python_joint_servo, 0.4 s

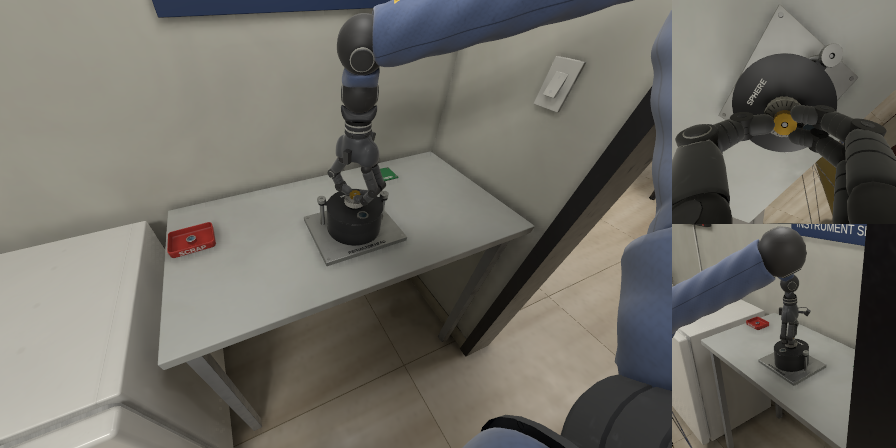R joints 126 37 -123 115 -70 21 -58, 698 -211 127, 0 0 -100, -75 -66 1, 17, tips 0 -23 158, 15 17 160, -15 17 160. Torso joints 589. Base. Head -13 43. Camera 137 -26 570, 71 -17 -68, -23 -97 0
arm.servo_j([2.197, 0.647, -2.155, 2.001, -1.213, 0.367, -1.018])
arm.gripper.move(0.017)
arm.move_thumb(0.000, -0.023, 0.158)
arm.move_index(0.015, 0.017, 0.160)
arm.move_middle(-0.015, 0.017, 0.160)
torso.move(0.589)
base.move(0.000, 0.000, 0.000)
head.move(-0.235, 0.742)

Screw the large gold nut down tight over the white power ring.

arm.servo_j([2.168, 0.662, -2.112, 1.994, -1.250, 0.357, -0.235])
arm.gripper.move(0.002)
arm.move_thumb(0.000, -0.006, 0.149)
arm.move_index(0.015, 0.002, 0.153)
arm.move_middle(-0.015, 0.003, 0.153)
